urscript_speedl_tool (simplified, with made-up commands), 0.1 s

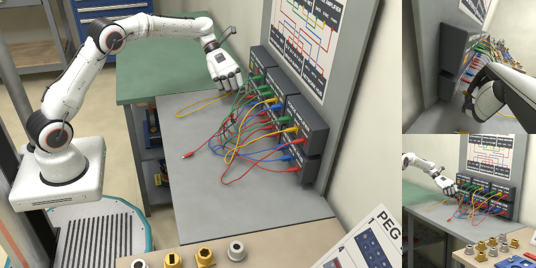R 136 725 1174, 37 93 -8, 23 -17 -96, 0, tips 25 54 155, 26 79 157, 9 64 88, -14 62 79, -32 60 71. Base. Camera 775, -2 62 78, 100 3 0

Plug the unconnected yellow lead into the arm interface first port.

speedl(in_tool([0.016, 0.002, 0.002, 0.00, 0.00, 0.00]), a=5)
rq_move(255)
set_thumb([0.000, 0.000, 0.000])
set_index([0.000, 0.000, 0.000])
set_middle([0.000, 0.000, 0.000])
set_ring([0.000, 0.000, 0.000])
set_little([0.000, 0.000, 0.000])
set_base([0.000, 0.000, 0.00])
